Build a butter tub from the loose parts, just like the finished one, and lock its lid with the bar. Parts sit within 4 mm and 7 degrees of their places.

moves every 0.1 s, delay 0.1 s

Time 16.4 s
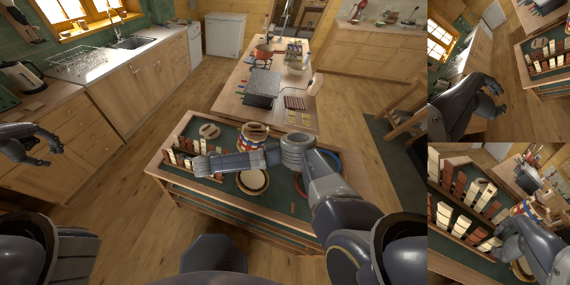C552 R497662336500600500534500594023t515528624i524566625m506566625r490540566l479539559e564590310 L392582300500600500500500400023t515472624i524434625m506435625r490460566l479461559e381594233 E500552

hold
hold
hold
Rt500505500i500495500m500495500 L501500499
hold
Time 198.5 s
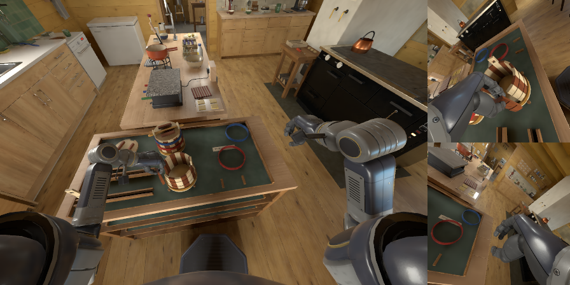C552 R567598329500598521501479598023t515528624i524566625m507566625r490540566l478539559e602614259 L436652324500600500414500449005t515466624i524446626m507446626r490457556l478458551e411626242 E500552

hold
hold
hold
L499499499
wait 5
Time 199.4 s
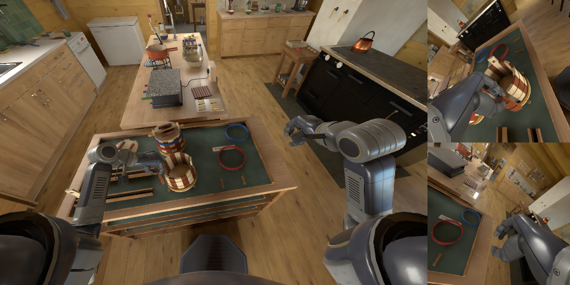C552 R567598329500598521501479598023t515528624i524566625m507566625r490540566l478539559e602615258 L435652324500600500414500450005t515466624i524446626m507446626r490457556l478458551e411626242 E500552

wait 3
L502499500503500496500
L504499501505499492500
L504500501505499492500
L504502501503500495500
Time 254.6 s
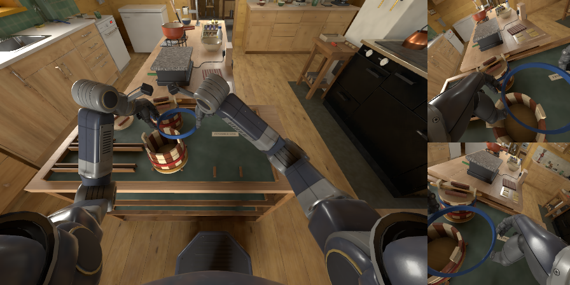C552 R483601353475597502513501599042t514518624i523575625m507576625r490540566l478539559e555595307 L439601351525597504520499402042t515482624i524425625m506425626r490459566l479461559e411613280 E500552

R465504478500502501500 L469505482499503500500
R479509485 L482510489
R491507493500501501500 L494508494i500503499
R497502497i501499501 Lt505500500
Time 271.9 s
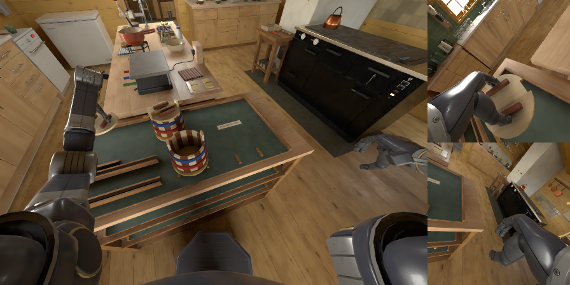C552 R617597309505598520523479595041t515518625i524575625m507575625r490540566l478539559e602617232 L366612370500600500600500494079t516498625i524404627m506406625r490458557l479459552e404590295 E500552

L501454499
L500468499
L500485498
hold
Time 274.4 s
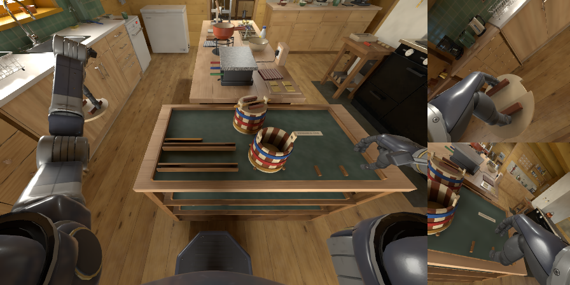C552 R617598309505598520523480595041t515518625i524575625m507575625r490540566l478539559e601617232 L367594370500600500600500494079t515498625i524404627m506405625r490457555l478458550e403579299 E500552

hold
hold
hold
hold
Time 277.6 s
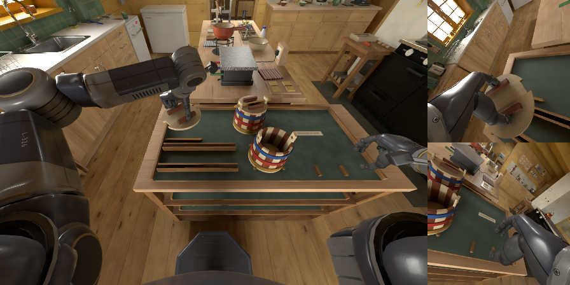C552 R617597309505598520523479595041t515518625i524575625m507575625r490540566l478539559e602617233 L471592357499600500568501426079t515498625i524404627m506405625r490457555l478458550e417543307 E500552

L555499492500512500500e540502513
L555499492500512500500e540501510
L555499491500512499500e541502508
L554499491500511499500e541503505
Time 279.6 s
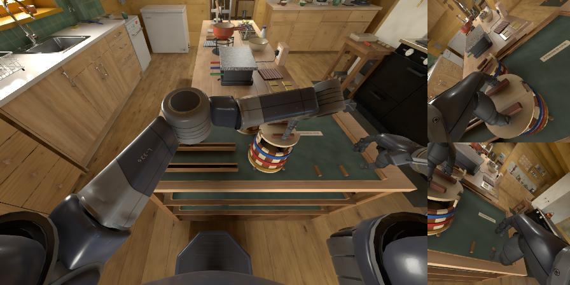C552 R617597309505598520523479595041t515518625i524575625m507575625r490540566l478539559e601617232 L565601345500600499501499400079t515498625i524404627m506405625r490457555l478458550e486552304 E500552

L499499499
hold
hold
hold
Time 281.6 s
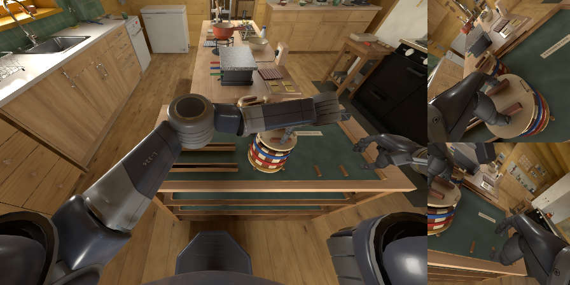C552 R617597309505598520523479595041t515518625i524575625m507575625r490540566l478539559e601617233 L565607344497600501501501400079t515498625i524404627m506405625r490457555l478458550e488555304 E500552

L497499499
hold
L497499499
hold
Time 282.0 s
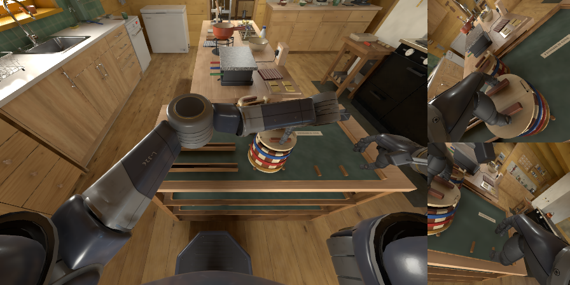C552 R617597309505598520523479595041t515518625i524575625m507575625r490540566l478539559e601617233 L564607344497600501501501400079t515498625i524404627m506405625r490457555l478458550e488555304 E500552

Lt501476499m500518499
hold
L499501499500500499500
L498506499
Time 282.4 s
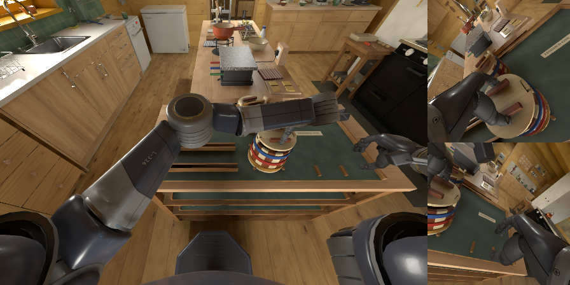C552 R617597309505598520523479595041t515518625i524575625m507575625r490540566l478539559e601617233 L564607344497600501501501400079t516499625i524404627m506406625r490457555l478458550e487555304 E500552

L498510499500500499500
L498511499e500502500
L499509499
L499505498
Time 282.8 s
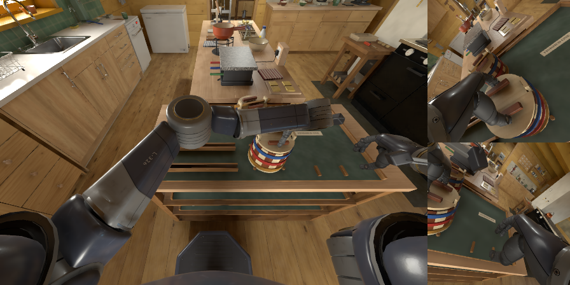C552 R617597309505598520523479595041t515518625i524575625m507575625r490540566l478539559e601617233 L564612344498600501501501400079t516499625i524404627m506406625r490457555l478458550e486557305 E500552

L499503498
hold
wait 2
Rt500506500i500496500m500496500 Lt500488501i500503501m500509500
L499499499500499500500t500501500i500501500m500501500
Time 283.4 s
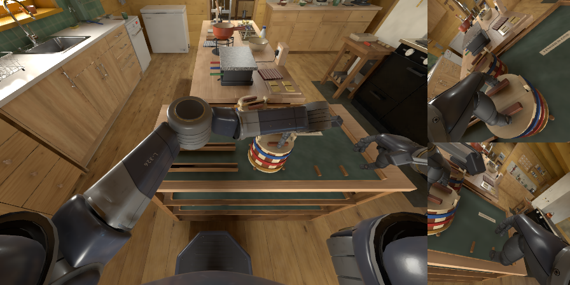C552 R617597309505598520523479595041t515518625i524575625m507575625r490540566l478539559e601617233 L564614344498600501501501400079t516499625i524404627m506406625r490457555l478458550e487558305 E500552

Ri500496500m500496500 Lt500502500i500499500m500499500
R497498499t500505500i500496500m500496500 L499498499t500502500i500497499m500497500
R490493503t500504500i500496500m500496500 L498491499t500502500i500496499m500496500
R480489508499499500500i500496500m500496500 L496482498t500506500i500496499m500494500r500501502l500501501
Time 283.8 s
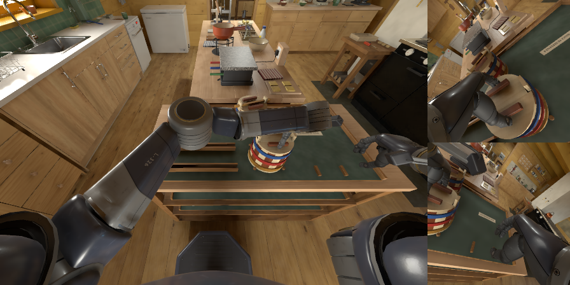C552 R616597309505598520523479595030t515525625i524570625m507570625r490540566l478539559e601617233 L564613344498600501502501400084t516502625i524402627m506404625r490457555l478458550e487558305 E500552

R464491515499498500500t500504499i500499500m500499500 L490474498501501500500i500496499r500502506l501502505
R450496522499498500500t500501500i500499500m500498500e510491523 L481471497i500498500r500501505l500501504
R443498525498498500500t500504499i500499500 L468478495501500499500r500501503l501502506
R442499525498498500500t500499500 L457488493501499499500i500501500r500501505e459489517
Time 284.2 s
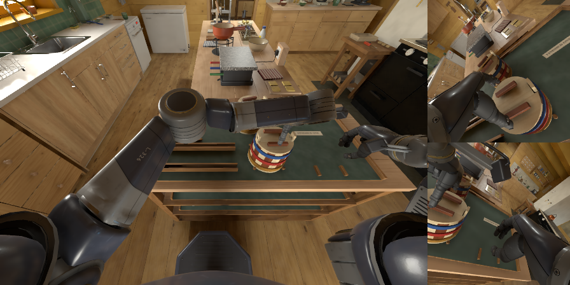C552 R602594315505598519521481596023t515529624i524567625m507567625r490540566l478539559e605613240 L560604344498600502501502400095t515508624i524397625m507398625r490459560l478460554e482553307 E500552

R442499525499498500500e510483541 L453495493502499500500r500501505l501501504e456491515
R443499525499498501500e512475542 L452498492e457493512
R444499524499498501500e512466545 L453499492501500501500e456495509
R444499524499498501500e505463550 L453498492502500500500r500500501e456495506
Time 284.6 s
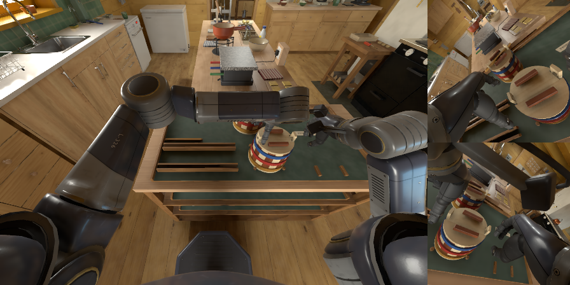C552 R578594327504599516518484597022t515528624i524566625m507566625r490540566l478539559e611605257 L541601341499600505502505400093t515508624i523402627m507398625r490460565l479461559e463549313 E500552

R443499525499498501500e497462554 L452498492e456496503
R442499525499497501500e484469555 L452498492501500500500e456496501
R443498525499497500500e472478554 L452499492501499500500e457496497
R443499525498498500500e464483551 L453499492502499500500e456497494
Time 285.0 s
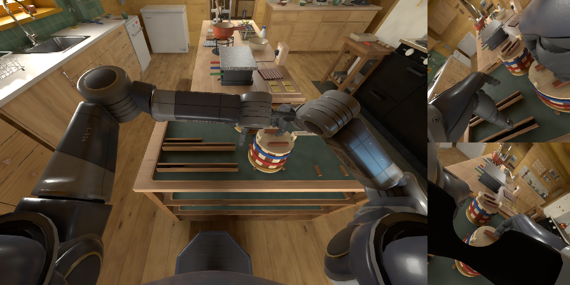C552 R553594338503599514515486598022t515528624i524566625m507566625r490540566l478539559e609589281 L521600338499600507502507400093t516508624i523403627m507398625r490460566l479461559e444546315 E500552

R443499525499498501500e460485545 L453498493e456497491
R443499524499498501500e457487539 L453497493501500501500e455497487
R443499524499498501500e455487534 L453498492502500501500e454498484
R443499525499498500500e453487529 L453498492502500500500e453500479
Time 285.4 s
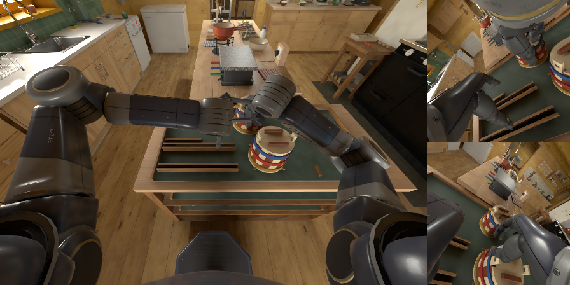C552 R529594349502599511512489599022t515528624i524566625m507566625r490540566l478539559e592582301 L501599335499600510503510401093t515508624i523403627m507398625r490460566l479461559e424545310 E500552

R443499525499497500500e452487524 L453498492502499500500e453500475
R443500524499497501500e452488520 L453499492e455500471
R444499524499498501500e451488515 L454499493501500500500e454500464
R446502525499498501500e450489511 L455498493502500500500e454514462
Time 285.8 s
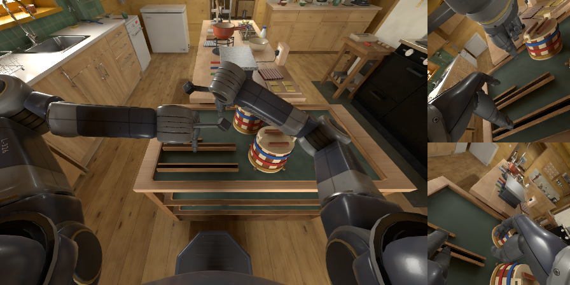C552 R504594360502600508509492599022t515528624i524566625m507566625r490540566l478539559e572576312 L481599332499599513503513401093t515508624i523403627m507398625r490460566l479461559e404544300 E500552

R450514523499497501500e454499505 L454498492e456524458
R458529519499497501500e462509500 L454498492502499500500
R475546512499497501500 L454498493
R491557505499497501500 L455498493502500500500
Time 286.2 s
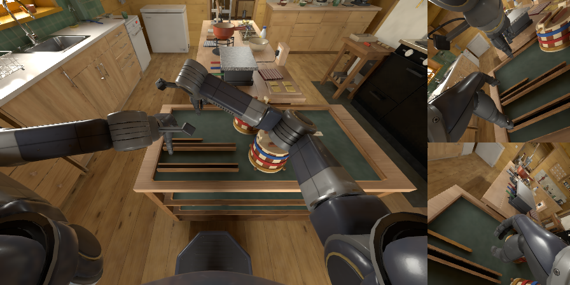C552 R483600370501600506506494600022t515528624i524566625m507566625r490540566l478539559e552574315 L461598330499599515504515401093t515508624i523403627m507398625r490460566l479461559e385551280 E500552

R500562501499498501500 L456498492502500500500e475513433
R502561500499498501500 L455498492502499501500e482509432
R502557499 L454498492502499501500e490510433
R502551499499498500500 L456499493502500500500e497511437
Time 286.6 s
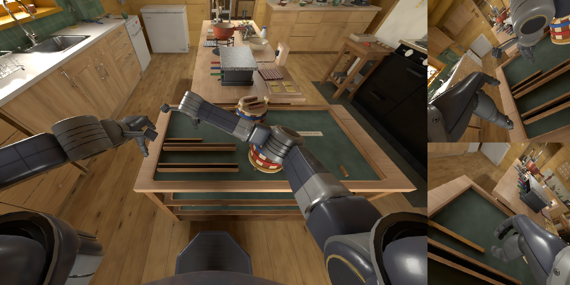C552 R479626372500600503502497600022t515528624i524566625m507566625r490540566l478539559e551587311 L441598327499598518504518402093t516508624i523403627m507398625r490460566l479461559e374556252 E500552

R501538499 L463499494e501511450
R501526499 L472499495501499500500e503508466
R501513499 L485498497
R502504499
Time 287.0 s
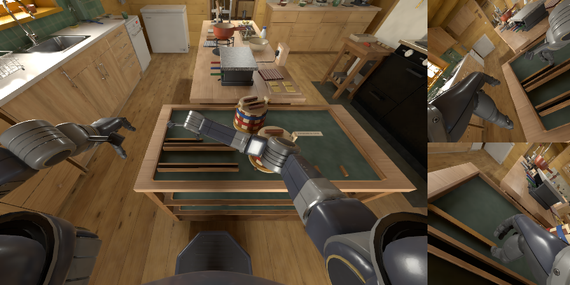C552 R480644372501600502500498600022t515528624i524566625m507566625r490540566l478539559e551594308 L424598325499598521504521402093t516508624i523403627m507398625r490460566l479461559e374561229 E500552

hold
hold
hold
hold
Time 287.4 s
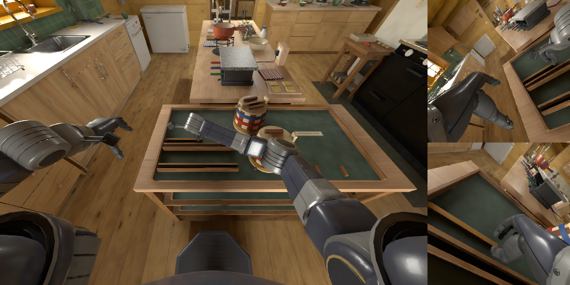C552 R480645372500600502500498600022t515528624i524566625m507566625r490540566l478539559e551595308 L423597325499598521505521402093t516508624i523403627m507398625r490460566l479461559e374561228 E500552

L502500499
R502499499 L503500499
hold
hold
R501499499
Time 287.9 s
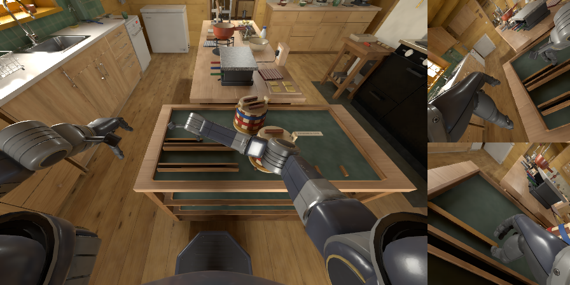C552 R480645372500600502500498600022t515528624i524566625m507566625r490540566l478539559e551595308 L423597325499598521505521402093t516508624i523403627m507398625r490460566l479461559e374561228 E500552

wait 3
L502499499
hold
hold
R502501499
R503503500500499501500
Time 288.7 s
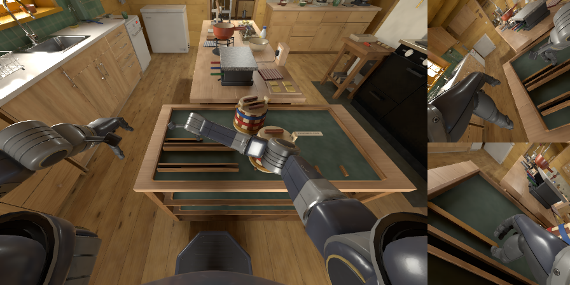C552 R480645372500600502500498600022t515528624i524566625m507566625r490540566l478539559e551595308 L424597325499598521505521402093t516508624i523402627m507398625r490460566l479461559e374561229 E500552

R502507500
R501509499
R501509498
R501507499
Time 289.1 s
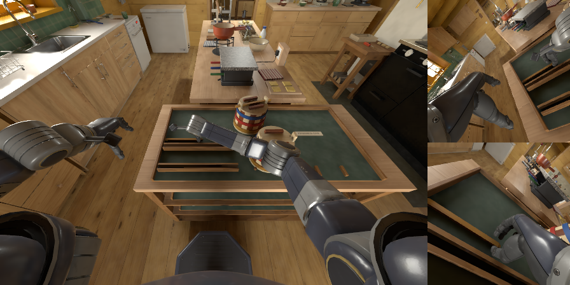C552 R481648372500600502499498600022t515528624i524566625m507566625r490540566l478539559e552596307 L424597325499598521505521402093t516508624i523402627m507398625r490460566l479461559e374561229 E500552

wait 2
R501500499
hold
Rt500503500i500497500m500497500
Rt500504500i500496500m500496500
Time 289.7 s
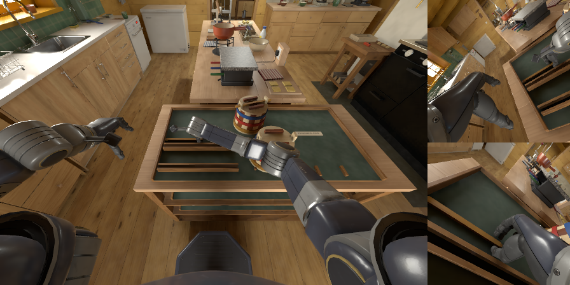C552 R481650372500600502499498600022t515528624i524566625m507566625r490540566l478539559e551597307 L424597325499598521505521402093t516508624i523402627m507398625r490460566l479461559e374561229 E500552

Ri500496500m500496500
Rt500504500i500496500m500496500 Li500496499
Rt500504500i500496500m500496500
Rt500504500i500495500m500496500
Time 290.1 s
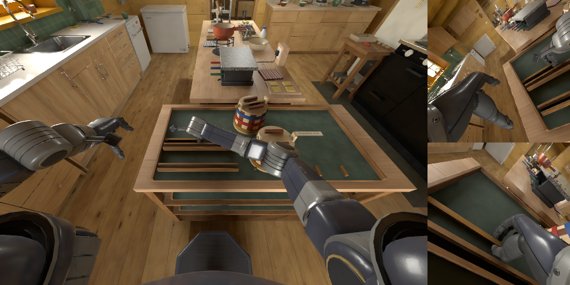C552 R480649372500600502499498600014t515531624i524561625m507560625r490540566l478539559e551597307 L424597325499598521505521402094t516508624i523401626m507398625r490460566l479461559e374561229 E500552

Rt500505500i500495500m500495500
Rt500505500i500495500m500495500
Rt500502500i500499500m499500500
Rt501508497i499497498m499498498r500500499
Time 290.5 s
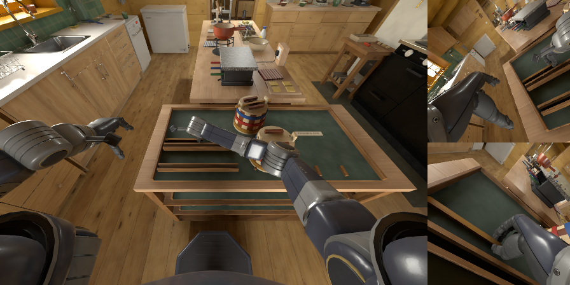C552 R480649372500600502499498600009t515533625i524557626m507557626r490540566l478539559e551597307 L424597325499598521505521402095t516508624i524398626m507398625r490460566l479461559e374561229 E500552

Rt502514495i499495497m499496497r500500497l501501498
Rt502517494i498492497m500493497l501501497
R501498499r500500497
R501486499m500493497r500500497l501500498
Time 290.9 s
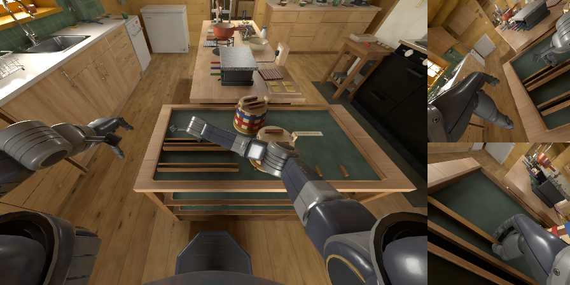C552 R481650372500600502499498600007t515535624i524557625m506557625r490540563l479540557e551597307 L424597325499598521505521402095t516508624i524398626m507398625r490460566l479461559e374561229 E500552

R501471500r500500497l500500498e502487507
R501455499r500500497l500500498e502480510
R501445498e501478510
R501440499r500501497l500501498e499475510
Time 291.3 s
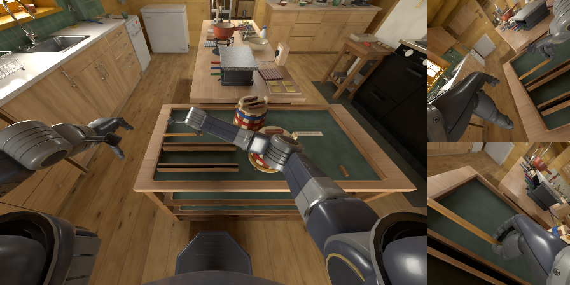C552 R481635372500600503499497600007t515534624i523557625m506557625r491540560l479540555e553592309 L424597325499598521505521402095t516508624i524398626m507398625r490460566l479461559e374561229 E500552

R502440499e498472510
R508442498e503473509
R519447496t501515495r499501499l500501498
R535461493
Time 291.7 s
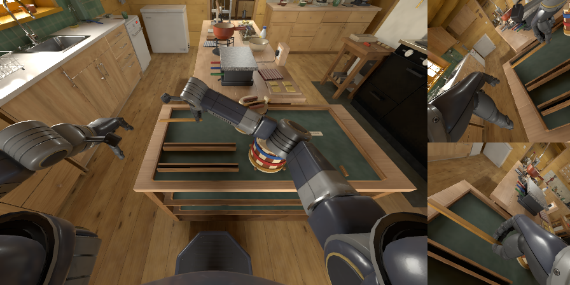C552 R483610372500600503499497600007t515534624i523557625m506557625r491541557l479541553e554581313 L424597325499598521505521402095t516508624i524398626m507398625r490460566l479461559e374560229 E500552

R550477491
R558490489500500500500r500501499e548507490
R559497489e548509486
R559500489e548511481
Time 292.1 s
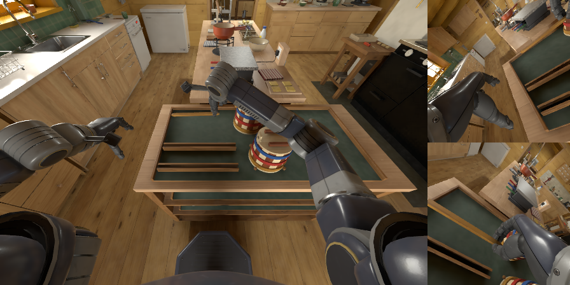C552 R504601368500600503499497600007t515534624i523557625m506557625r490542556l478541551e569580312 L424597325499598521505521402095t516508624i524398626m507398625r490460566l479461559e374561229 E500552

R559500489e546512477
R559500489e543512474
R559500489e539510472
R559500489e537510469
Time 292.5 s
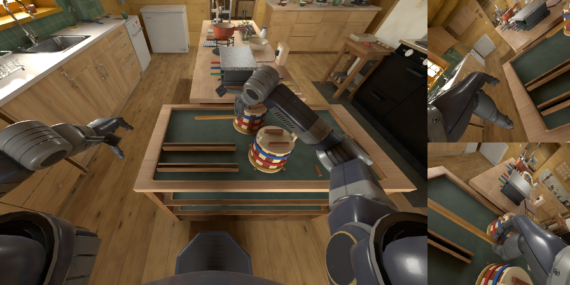C552 R529601364500600503499497600007t515534624i523557625m506557625r490542556l478541551e589585302 L423597325499598521505521402095t516508624i524398626m507398625r490460566l479461559e374561228 E500552

R559500489e533510467
R559500489e530510465
R559500489e526509465
R558499489e523508465
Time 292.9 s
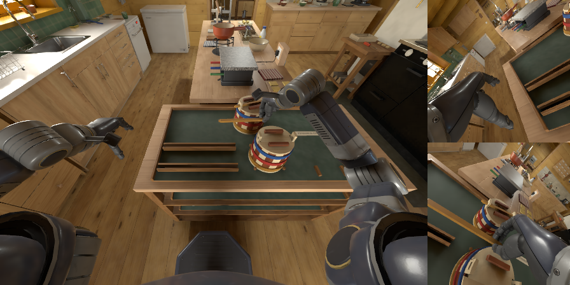C552 R555602359500600503499497600007t515534624i523557625m506557625r490542556l478541551e604590287 L423597325499598521505521402095t516508624i524398626m507398625r490460566l479461559e374561229 E500552

R558499489e519507465
R559500489e516505467
R559500489e514504469
R558500489e511503472
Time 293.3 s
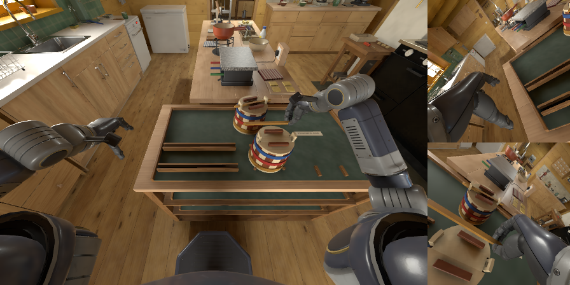C552 R580602355500600503499497600007t515534624i523557625m506557625r490542556l478541551e613593272 L423597325499598521505521402095t516508624i524398626m507398625r490460566l479461559e374561229 E500552

R558499489e509501475
R558499489e508499477
R559499489
R559500489500500499500
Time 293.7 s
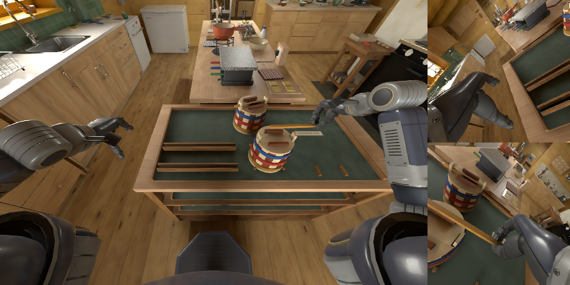C552 R606602351499600503499497600007t515534624i523557625m506557625r490542556l478541551e617594260 L423597325499598521505521402095t516508624i524398626m507398625r490460566l479461559e373561229 E500552

R557501489
R552509489e504497489
R544518491e501502490
R526526494e497509492
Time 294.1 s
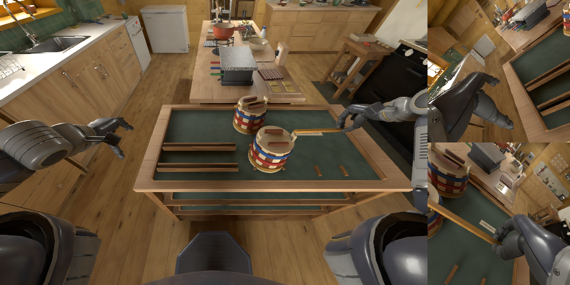C552 R630605346500600502499498600007t515534624i523557625m506557625r490542556l478541551e619592255 L423597325499598521505521402095t516508624i524398626m507398625r490460566l479461559e373561229 E500552

R508528498
R500518499
hold
hold
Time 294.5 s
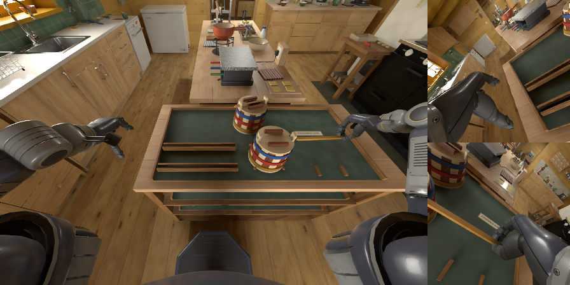C552 R634614346500600503499497600007t515534624i523557625m506557625r490542556l478541551e618597252 L423597325499598521505521402095t516508624i524398626m507398625r490460566l479461559e373561229 E500552

R499499499
hold
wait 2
R498500500
hold
